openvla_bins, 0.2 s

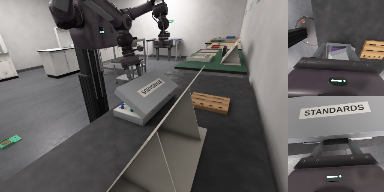R -47 -101 798, 25 92 28, -54 38 -75, 80. L 129 -246 946, 5 91 42, 84 19 -51, 70. Base. Camera 388, -5 -91 -42

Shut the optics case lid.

118 148 146 127 129 127 162 128 128 128 128 128 128 161 128 128 128
